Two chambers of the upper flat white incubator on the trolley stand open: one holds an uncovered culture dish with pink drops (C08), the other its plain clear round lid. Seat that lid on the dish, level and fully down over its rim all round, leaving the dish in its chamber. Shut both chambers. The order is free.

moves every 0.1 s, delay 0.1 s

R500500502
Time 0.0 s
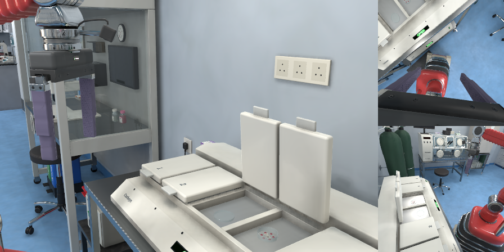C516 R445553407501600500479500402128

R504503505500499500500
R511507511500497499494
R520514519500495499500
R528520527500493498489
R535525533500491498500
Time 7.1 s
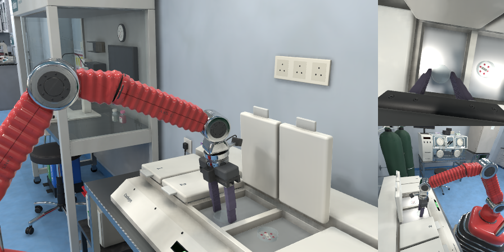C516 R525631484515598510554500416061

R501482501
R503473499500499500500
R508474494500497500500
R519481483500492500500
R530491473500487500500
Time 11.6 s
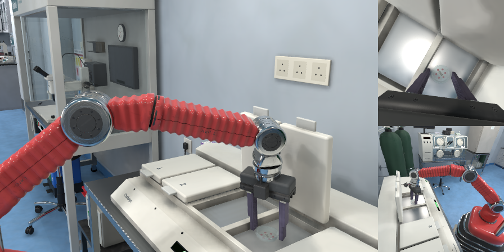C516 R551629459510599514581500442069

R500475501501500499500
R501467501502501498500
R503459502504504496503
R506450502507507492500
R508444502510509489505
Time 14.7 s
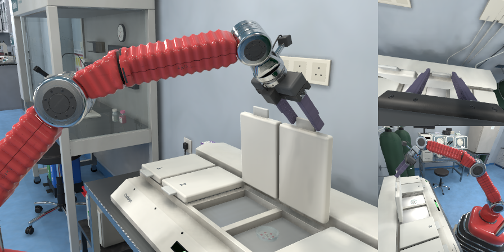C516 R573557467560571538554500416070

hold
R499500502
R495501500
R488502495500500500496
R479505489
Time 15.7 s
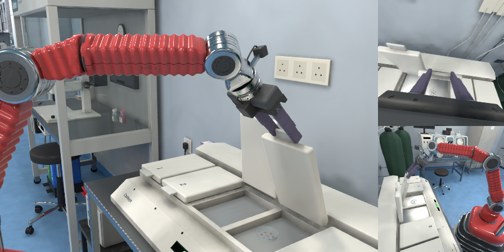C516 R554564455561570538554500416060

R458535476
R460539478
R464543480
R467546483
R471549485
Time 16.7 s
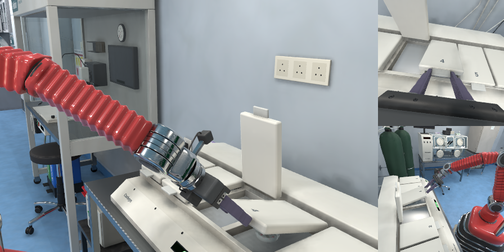C516 R528607438560570538554500416060

R494528501
R496520502
R497514502
R497511503
R497508503
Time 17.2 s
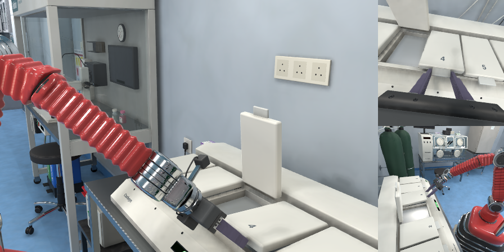C516 R527619437560570538554500416060

R497505503
R498504503
R498504503
R498504503
R498503503
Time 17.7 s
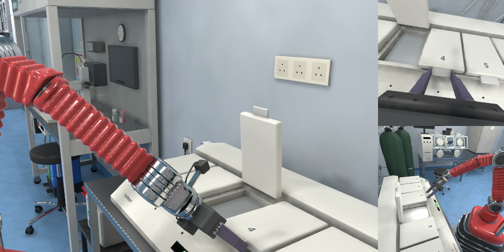C516 R526622437560570538554500416060

R498503503
R498503503
R498503503500500501512
hold
R498500503
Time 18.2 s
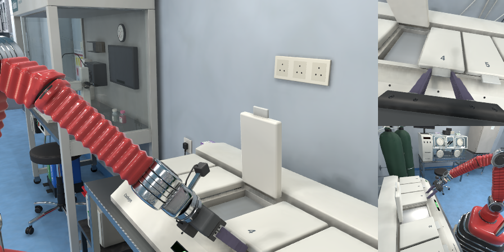C516 R526623437560570538554500416062

hold
hold
hold
hold
hold
R498491500500500500503
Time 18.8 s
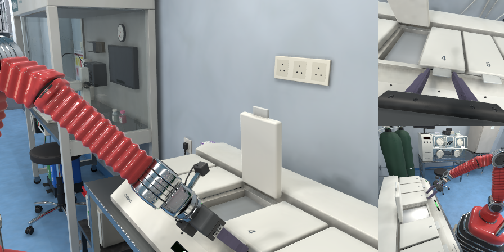C516 R526623437560571538554500416072

R496481500500500500508
R495468502
R497462508
R502459521
R507461533
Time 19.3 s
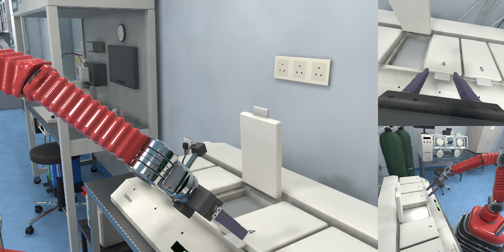C516 R524610439560571538554500416080

R511461540
R511461541
R511461542
R511462543
R512462543
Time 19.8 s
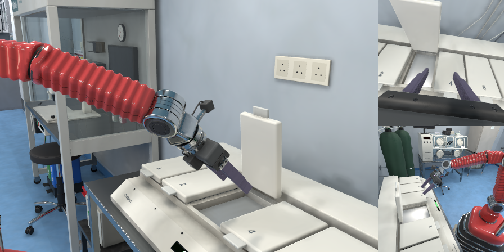C516 R529590458559571538554500416080

R512462542500500500500
R511461542
R511461543
R511462543
R512463542
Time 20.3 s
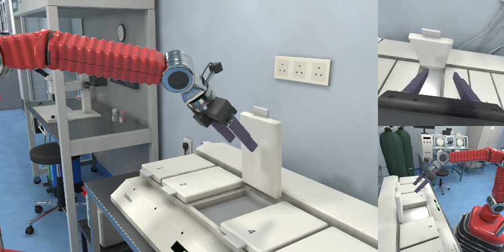C516 R535571478559571538553500416080

R512465540
R514468537
R517475530
R521482524
R520489517
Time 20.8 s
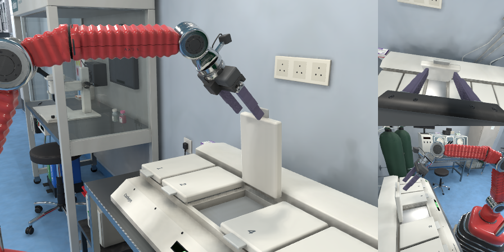C516 R543555496559571538554500416080

R516492513500500499500
R509495508
hold
hold
hold
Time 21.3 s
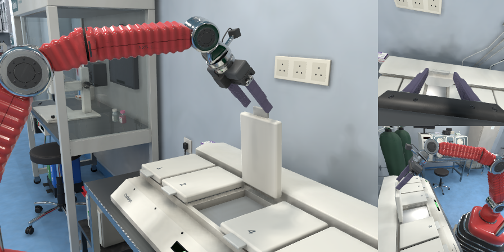C516 R548553500559571538554500416080

R504504504500500500495
R507509506500500500490
R509512508
R507509506
R505506505
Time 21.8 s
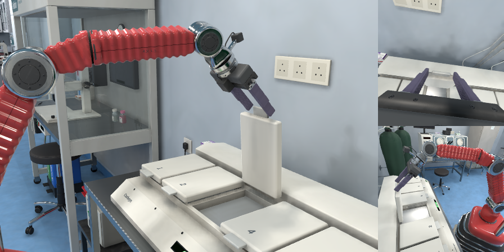C516 R551556502559571538554500416070

hold
hold
R499499501500500500487
hold
hold
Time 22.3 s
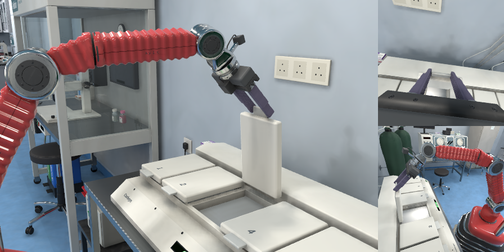C516 R551557502560571538554500416060

R500500502
R498500501
R492501498500500500496
R484503492
R474506486
R466510481
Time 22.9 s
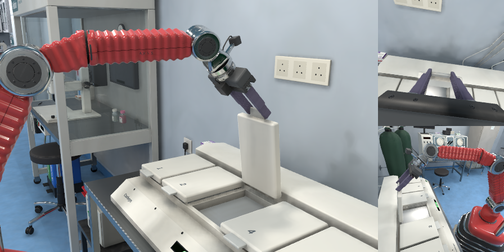C516 R546558498560570539554500416060

R459516476499500501507
R455522474499500501506
R455528474
R456533475
R459537477
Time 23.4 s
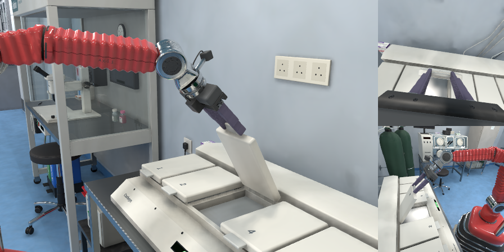C516 R526569485560570539554500416060

R462541479
R466545482
R469548484
R473551486
R477553489
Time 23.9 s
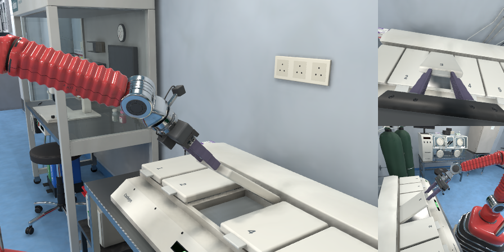C516 R511589476561570538554500416060

R481553492
R486550495
R490542498
R493533500
R495524501
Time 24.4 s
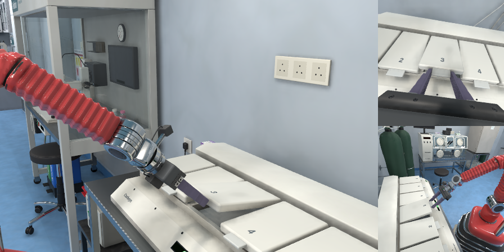C516 R505612471560570538554500416060

R497519502
R497513503
R498510503
R498507503
R498506503
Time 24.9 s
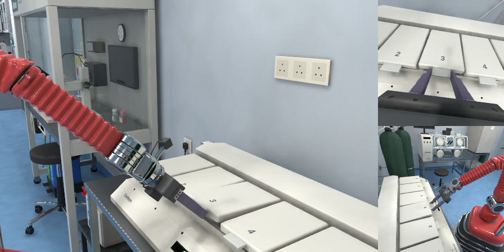C516 R504620471560570538554500416060

R498505503
R498505503
R498504503
R498504503
R498504503
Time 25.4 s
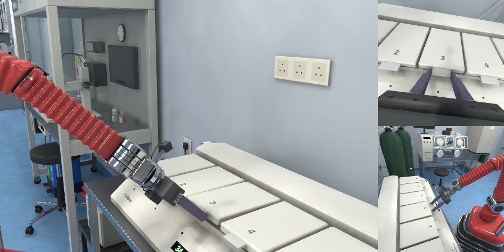C516 R504622471560570538554500416060

R498504503500500501512
hold
hold
R498500503
hold
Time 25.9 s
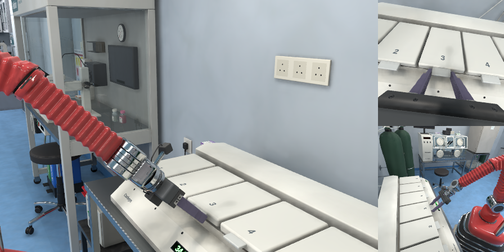C516 R504623471560570538554500416061

hold
hold
hold
R501500502
hold
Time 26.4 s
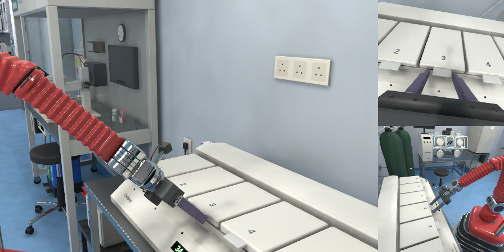C516 R504623471560571538554500416072

hold
R501500502
hold
hold
hold
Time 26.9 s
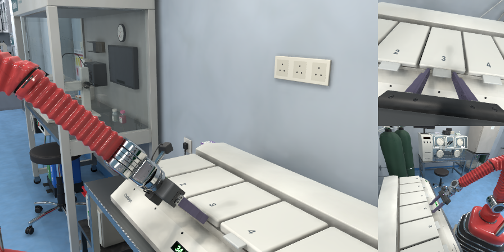C516 R504623472560571538554500416072

R497492499500500500504
R495482497500500500512
R491469495
R489461494499500500520
R487457493
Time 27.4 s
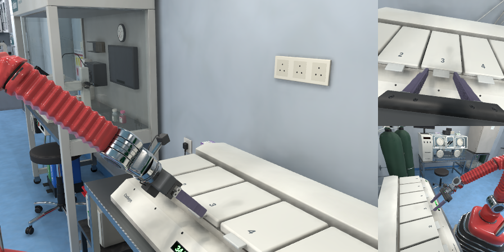C516 R501612470560570538554500416089

R488459494499500500506
R491468496
R494478498
R497490499
hold
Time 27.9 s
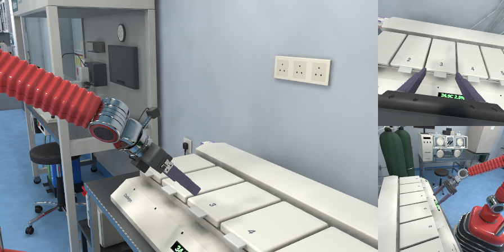C516 R497598467560571538554500416095

hold
hold
R500500502
hold
hold
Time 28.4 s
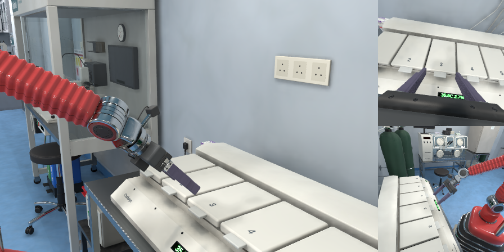C516 R497598467560571538554500416095

hold
hold
hold
hold
hold
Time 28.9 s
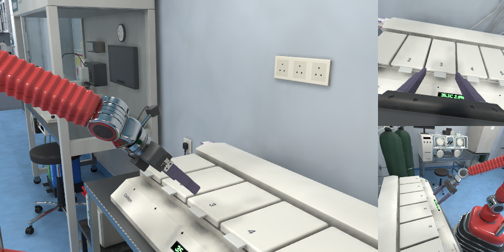C516 R497598467560571538554500416095

hold
hold
hold
hold
hold
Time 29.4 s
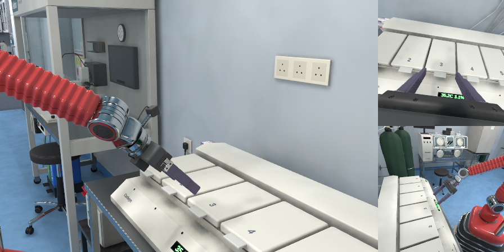C516 R497598467560571538554500416095

done
